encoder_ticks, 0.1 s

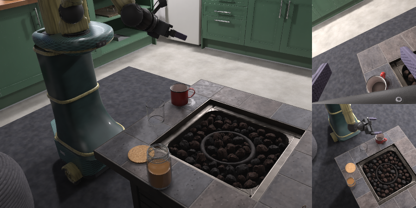R joints 17 43 9 92 61 69 59, 611 90 365, 9 87 -48, 97 -18 -14, 110. Torso joints 616. Camera 1311 -781 705, -59 62 -51, 75 66 -7
2240,2542,2150,3095,2743,2830,2717,110,616

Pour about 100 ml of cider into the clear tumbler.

2240,2542,2150,3094,2743,2830,2717,110,616
